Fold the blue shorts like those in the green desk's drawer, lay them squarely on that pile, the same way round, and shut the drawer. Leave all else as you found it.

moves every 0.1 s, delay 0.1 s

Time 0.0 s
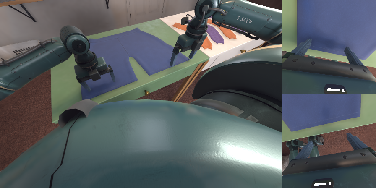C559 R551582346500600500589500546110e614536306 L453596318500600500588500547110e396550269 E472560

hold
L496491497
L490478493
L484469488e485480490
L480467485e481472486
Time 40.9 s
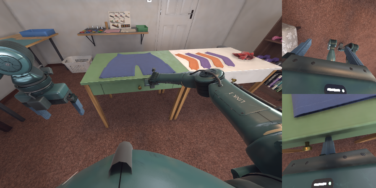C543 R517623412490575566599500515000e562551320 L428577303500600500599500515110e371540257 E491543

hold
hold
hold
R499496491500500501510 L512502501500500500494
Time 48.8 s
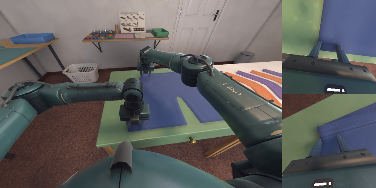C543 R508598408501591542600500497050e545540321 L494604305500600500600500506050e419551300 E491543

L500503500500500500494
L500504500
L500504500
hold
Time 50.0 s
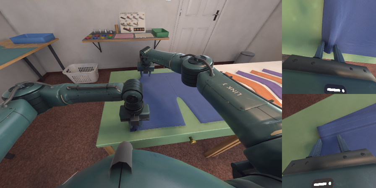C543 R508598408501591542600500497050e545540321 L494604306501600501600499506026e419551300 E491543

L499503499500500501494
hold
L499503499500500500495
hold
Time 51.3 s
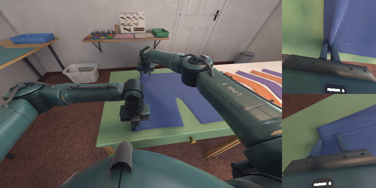C543 R508598408501591542600500497050e545540321 L494604306500600501600500506011e419551300 E491543

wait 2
R500501500 L499503499499500500500
R500502501
R500503502
R500503502
R500504501
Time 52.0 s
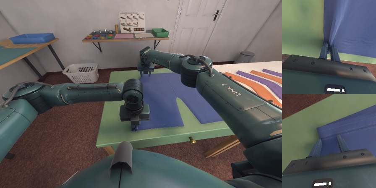C543 R508599409501591542600500497050e544541321 L494604306501600500600499506011e419551300 E491543

R499504501
R500503501
R500503502
R501503502
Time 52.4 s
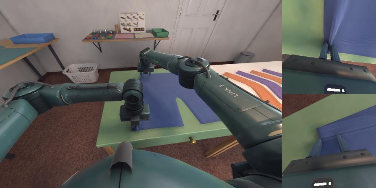C543 R508600409501591542600500497050e543542320 L494604306501600500600499506011e419551300 E491543

R499503501
R500503501
R500503502
R500503502
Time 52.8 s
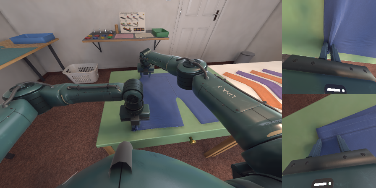C543 R508601410501591542600500497050e542543320 L494604306501600500600499506011e419551300 E491543

R500503501
R500504501
R500504502
R500504501500500500494
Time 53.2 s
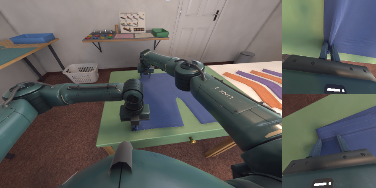C543 R508602410501590543600500497050e540544320 L494604306501600500600499506011e419551300 E491543

R502504500
R503504500499500500490
R504503500499500499500
R503504500500500499494
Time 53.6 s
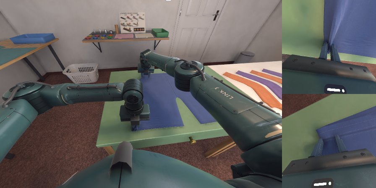C543 R509602411501590543600501497040e540544320 L494604306501600500600499506011e419551300 E491543

R504504500
R505504500499500500494
R506504500
R505504500500500499495
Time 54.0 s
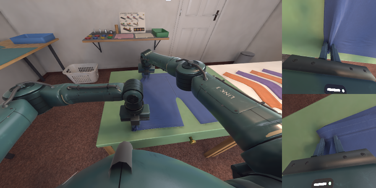C543 R510602411501590543600500497029e541544320 L494604306501600500600499506011e419551300 E491543

R505504500500500499500
R504504500499500500494
R505504500
R505504500500500499495
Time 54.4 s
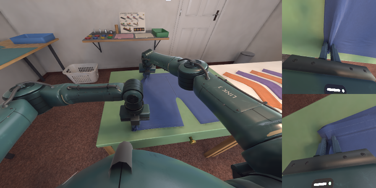C543 R511602411501591542600500497019e543544320 L494604306501600500600499506011e419551300 E491543

R505504500
R504505500500500499495
R505504500
R505504500499500500494
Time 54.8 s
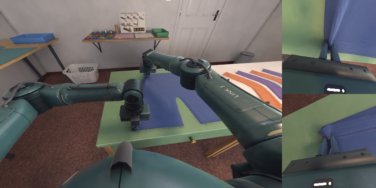C543 R512602411501590543600500498012e545543321 L494604306501600500600499506011e419551300 E491543

R504505500499501500494
hold
hold
hold
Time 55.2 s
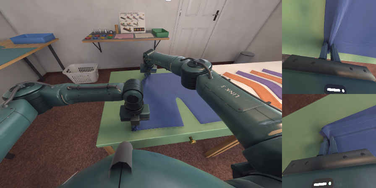C543 R513602411501591543600501497008e546543321 L494604306501600500600499506011e419551300 E491543

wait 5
R503501500500499499500 L499499500
R503498500501499499500 L499495500499499501500
R504494501502499499500 L500490500
R503490500503498500500 L502488500500499501500
R503489500503498500500 L503486500500499500500
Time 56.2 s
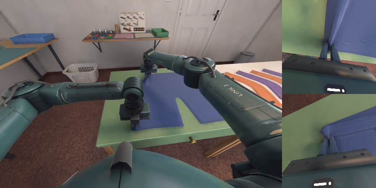C543 R514601410501590544600500498008e549542321 L494602306500600500600500507011e419550300 E491543

R503489500503498500500 L503486501500498500500
R503489500503498500500 L502485501
R505489500503498500500 L503485501500498500500
R505489500503497500500 L504485502
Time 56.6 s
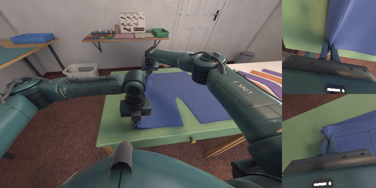C543 R515596410500588548600500501008e555538321 L495596306500600500600500509011e421547301 E491543

R505488500503497500500 L504485502
R505489499503498500500 L504484502500499500500
R506490499503498500500 L504485502500498500500
R507490500503498500500 L505486502500498500500
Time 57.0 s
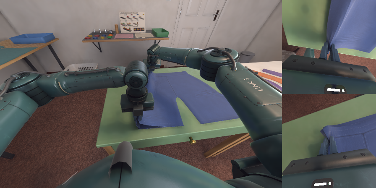C543 R517591410498586551600500505008e561534321 L497589307500600500599500511011e423544302 E491543

R507491500502498500500 L506487502
R506491500502498500500 L506487502500499500500
R506492499503499501500 L505488502500498500500
R506493499503499501500 L505490502e506489501
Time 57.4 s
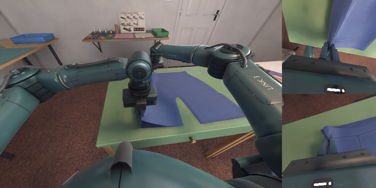C543 R520587410496584554600499508008e566532320 L499584308500600500599500513011e425541302 E491543

R505494500502499500500 L504491502e503486500
R503496500e503498499 Le502489501
L501498500
hold
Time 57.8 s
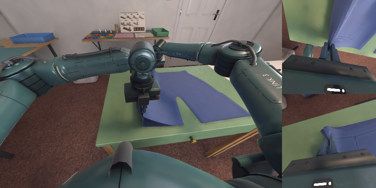C543 R522584409495582557600499509008e570530319 L501579308500600500599501514011e427535302 E491543

hold
hold
hold
hold
hold
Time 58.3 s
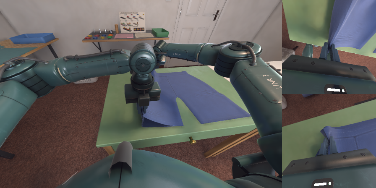C543 R522585409495582557600499509008e570530319 L501580308500600500599500514011e427536303 E491543

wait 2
R499500500
R498500500 B500498500
R496500500 B500496500
R495500500 L500500500 B500494500
R492500499 B500492500
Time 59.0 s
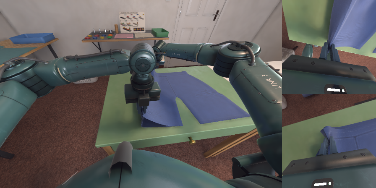C543 R521585409495582557600499509008e569530319 L501580308500600500599500514011e427536303 E491543

R490500498 B500490500
R489500498 B500489500
R489500499 B500488500
R487500499 B500487500
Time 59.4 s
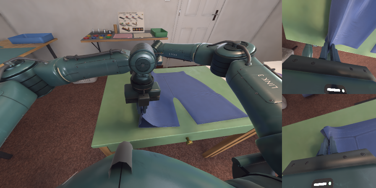C543 R517585409495582557600499509008e566530320 L501580308500600500599500514011e426536302 E491543

R485500498 B500485500
R484500498 B500484500
R484499498 B500484500
R484499498 B500484500
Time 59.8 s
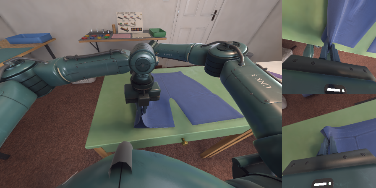C543 R510585408495582557600499509008e561530320 L501580308500600500599500514011e426536302 E491543

R483499497 B500483500
R483500497 B500483500
R484500498 B500484500
R485500498 B500484500
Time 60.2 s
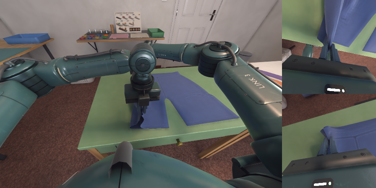C543 R503585407495582557600499509008e556530321 L501580308500600500599500514011e426536302 E491543

R485500498 B500485500
R486500498 B500486500
R486500498 B500487500
R488500498 B500488500
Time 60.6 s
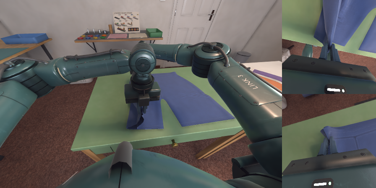C543 R497585406495582557600499509008e551531321 L501580308500600500599500514011e426536302 E491543

R491500499 B500490500
R492500499 B500492500
R493500499 B500493500
R496500499 B500495500
